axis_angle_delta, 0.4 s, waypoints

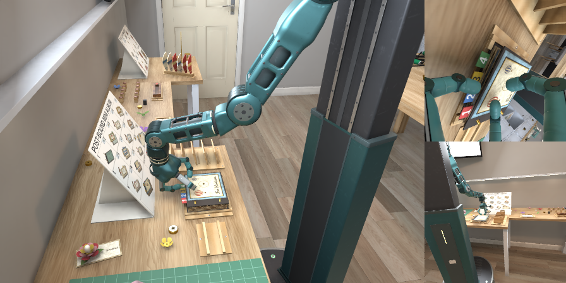R 323 -208 36, -64 3 -77, -73 28 62, 41, tips 0 -32 127, 24 14 137, -23 13 137. Base. Camera 607 582 709, -36 -78 -52, -91 42 1

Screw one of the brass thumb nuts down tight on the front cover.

position: 0.2 -0.1 0.0; gripper: 3.9; thumb: 0.0 0.5 0.9; index: 0.0 0.0 0.0; middle: -0.1 0.0 0.0
base: 0.0 0.0 0.0
